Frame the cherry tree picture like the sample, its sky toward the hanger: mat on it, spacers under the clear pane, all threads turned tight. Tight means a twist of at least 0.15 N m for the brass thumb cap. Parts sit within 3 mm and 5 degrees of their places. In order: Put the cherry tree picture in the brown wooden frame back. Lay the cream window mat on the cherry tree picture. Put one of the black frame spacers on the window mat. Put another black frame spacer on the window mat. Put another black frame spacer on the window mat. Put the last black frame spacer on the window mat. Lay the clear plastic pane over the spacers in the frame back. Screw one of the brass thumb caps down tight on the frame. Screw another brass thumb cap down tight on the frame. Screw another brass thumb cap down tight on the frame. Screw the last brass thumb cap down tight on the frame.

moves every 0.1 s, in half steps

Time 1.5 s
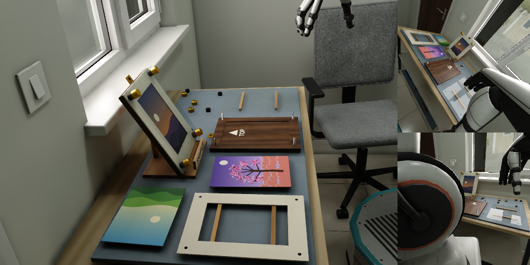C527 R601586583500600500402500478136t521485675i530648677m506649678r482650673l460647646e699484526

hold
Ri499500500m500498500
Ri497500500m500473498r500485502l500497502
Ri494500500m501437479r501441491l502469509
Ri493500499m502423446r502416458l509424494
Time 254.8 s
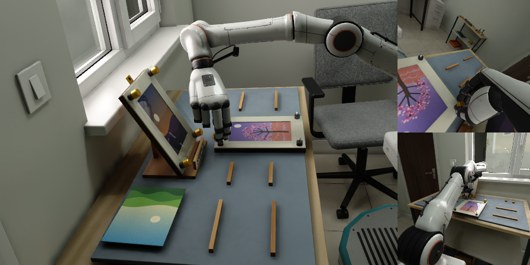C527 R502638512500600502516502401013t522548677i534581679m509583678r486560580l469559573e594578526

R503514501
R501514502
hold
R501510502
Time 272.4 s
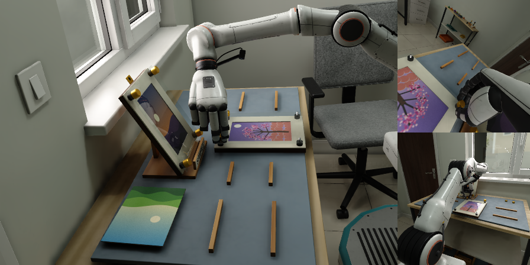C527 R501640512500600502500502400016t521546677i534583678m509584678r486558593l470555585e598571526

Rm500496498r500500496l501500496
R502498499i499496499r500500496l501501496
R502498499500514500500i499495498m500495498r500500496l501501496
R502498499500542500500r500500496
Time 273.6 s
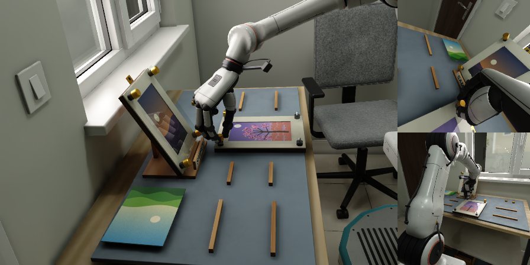C527 R502640512503600500410502456013t521548677i534583678m508583678r486559580l469559573e626546519

R502498499503552501500
R502498499503548501500
R502498499503546501500
R503498501503544501500
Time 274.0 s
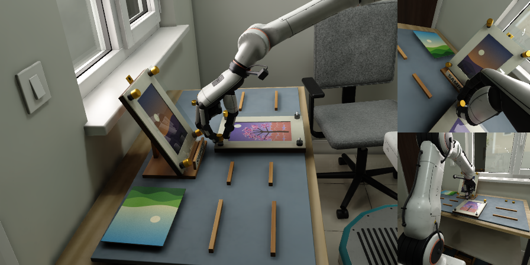C527 R502640512502600499400502492013t520548677i534583678m508583678r485561580l469559573e631543515

R502498499503542501500
R502498499502544499500
R502498499502546499500
R502498499502550499500
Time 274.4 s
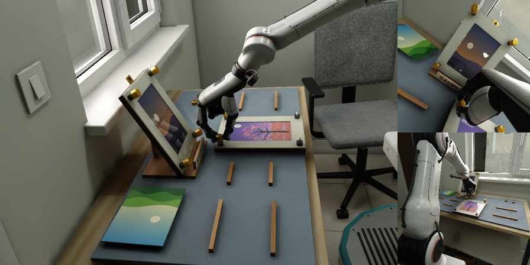C527 R502640512502600499403503525013t520548677i534582678m508583678r485561580l469559573e632542512

R502498499503554501500
R502498499502564499500
R502498499502576499500
R502498499502584499500
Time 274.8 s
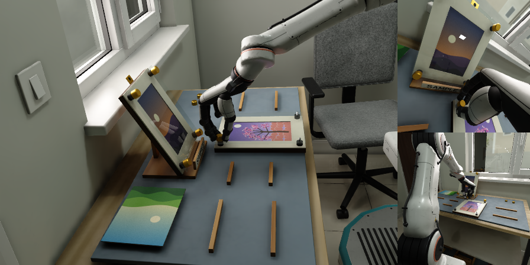C527 R502640512501600498426502567013t520548677i534583678m508583678r485561580l469559573e627545508

R502498499502588499500
R502498499501588497500
R502498499501586497500
R502498499501582496500
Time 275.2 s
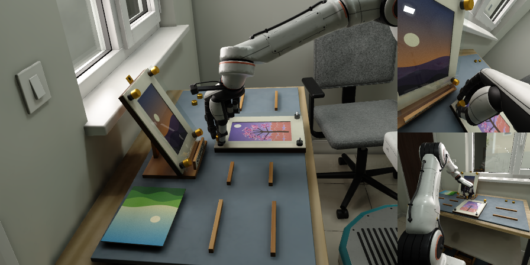C527 R501640512499600498482502598013t520548677i534583678m508583678r485561580l469559573e613555502

R503498501499574496500
R503498501499568498500
R503498501499556498500
R502500499499528496500
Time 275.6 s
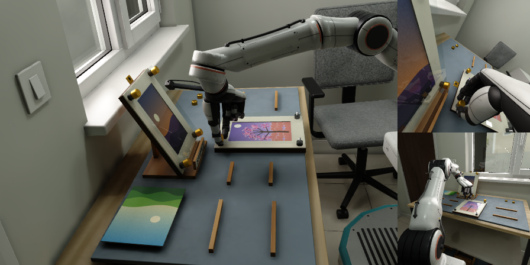C527 R501640512498600499532501595013t520548677i534583678m508583678r485561580l469559573e598571500

hold
Rt503510497i499496499r500501499l500500499
Rt502508498i499497499m500496498
Rt501505499i499498500m500497499
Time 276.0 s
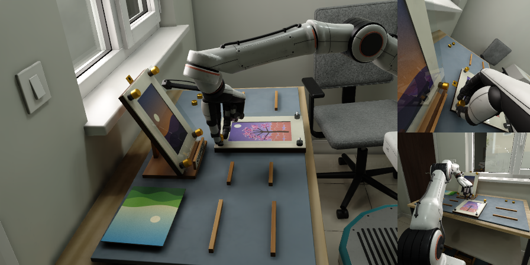C527 R501640512500600499535501594013t521548677i534583678m508583678r485561579l468559572e596574499

Rt499501500i500499500m500499500r500499500l501500501
Rt499499500i500501500m500501500
Rt499499500m500501500
Rt500498500i500502500m500502500
Rt500497500i500503500m500503500
Rt500496500i500506500m500507500r500499502l501498503
Ri500507500m500507500r500499505l501497504
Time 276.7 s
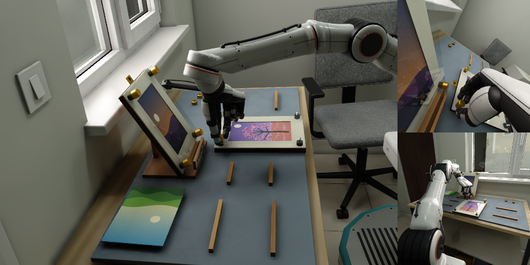C527 R501640512500600498535501594022t520544677i534587678m508587678r486560580l469559573e596574499

Rt501499500m501506500r500499505l501498508
Ri500505500r500498509l501499506
R501498504501490502500m501502500l501499505
R501496504501464502500r500499507l501499503
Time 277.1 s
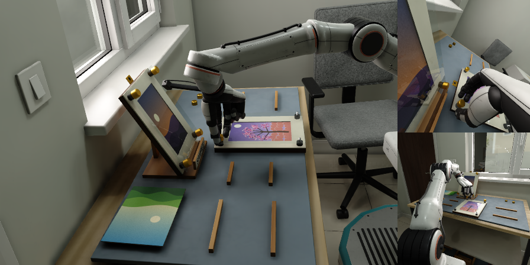C527 R501640512500600499532501595028t521543677i534592677m509592678r486557590l469556581e597572499

R503494501500444500500i500500501m500501500r500500503l500500503
R504494501498430501500i500498501m500499500r500500502l500500502
R503494501499422503500i500497500m500498500r500500501
R503496501499416503500i500497500l501500501
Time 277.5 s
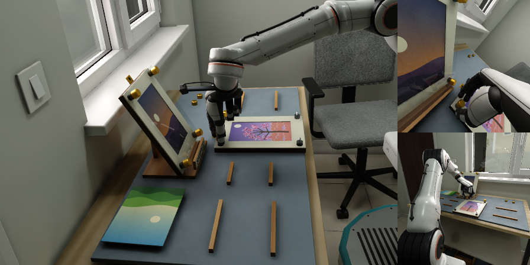C527 R501640512501600498483502599028t521543677i534592678m509592678r486557593l469555584e611557502

R503496501501412502500m500498500
R503496501499410503500i500499500
R503494501499414504500
R503494503499416504500
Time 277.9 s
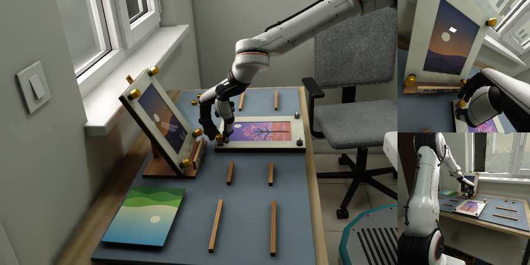C527 R502640512503600499426503567026t521543677i534590678m509590678r486557594l470555585e626545507

R503494503499426503500
R501494504497438503500
R501494504497446503500
R501496504499452503500
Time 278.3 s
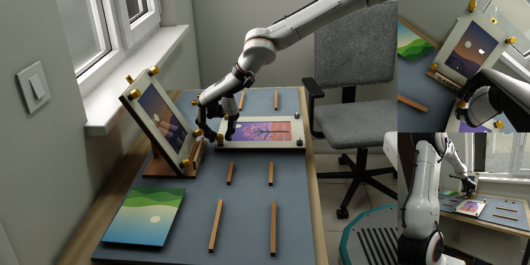C527 R502640511503600500403503524026t521543677i534590678m509590678r486557594l470555585e632542512

R501496504499456503500
R501496504499456503500
R501496504498456501500
R501496504498456501500
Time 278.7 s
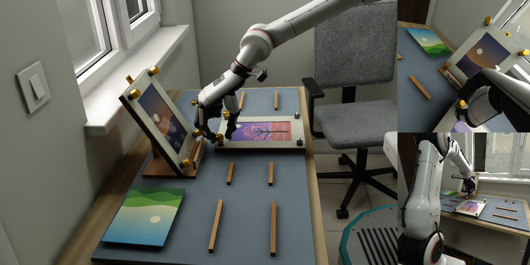C527 R502640512503600501400503490026t521543677i534590678m509590678r486557594l470555585e631543515

R501496502496456501500
R501496502496452501500
R499496503498446501500
R501498502498440501500
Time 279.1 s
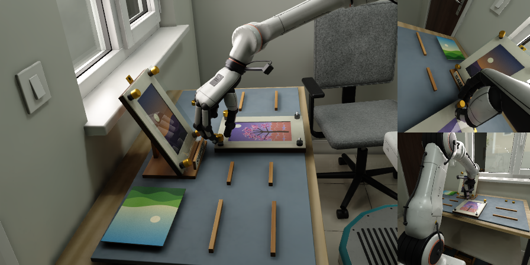C527 R502640512502600502411502455026t521543677i534590678m509590678r486557594l470555585e627545519

R501498502498434501500
R501498502497428499500
R501498502499422498500
R499498504499420498500
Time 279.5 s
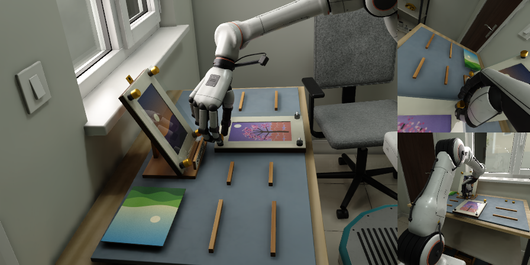C527 R502640512500600503446502416026t521543677i534590678m509590678r486557594l470555585e615553523

R501500504497420499500
R501504502499422496500
R500504500499440496500t500506500i500495500m500495500
R502502499499472496500
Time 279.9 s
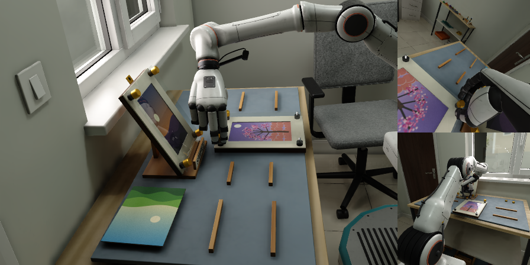C527 R501640512499600502497502400024t522544677i534589678m509589678r486557594l470555585e599569526

Rt500506500i500495500m500495500
Rt500501499i500499499m500495500
Rm500495500
R503500501t501504499i499496499m499500500
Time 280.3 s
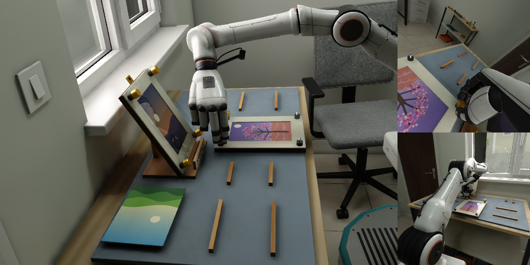C527 R501640512500600502500502400019t521546677i534588678m509583678r486557594l470555585e598571526

Rt501509498i499493499m499499499r500500499l500500499
Rt502514497i499492499m500497498r500500496l501500496
Rt502516496i499491497m500495497
Rr500500496l501501496
